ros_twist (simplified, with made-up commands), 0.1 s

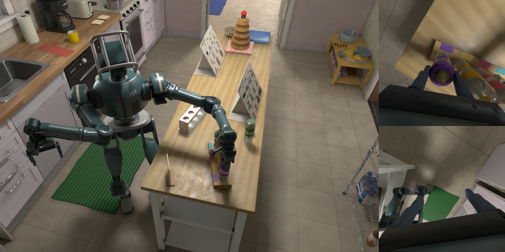R 350 -395 254, 0 -1 -100, 16 -99 1, 110. L 535 452 148, 0 0 -100, -100 7 0, 55. Base. Camera 1414 14 1297, -71 20 -67, 27 96 0

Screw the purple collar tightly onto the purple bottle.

right_twist: {linear: {x: 0.000, y: 0.000, z: 0.000}, angular: {x: 0.00, y: 0.00, z: 0.00}}
right_gripper: {position: 0.110}
left_twist: {linear: {x: 0.000, y: 0.000, z: -0.010}, angular: {x: 0.02, y: 0.00, z: 1.15}}
left_gripper: {position: 0.043}
cmd_vel: {linear: {x: 0.000, y: 0.000}, angular: {z: 0.00}}
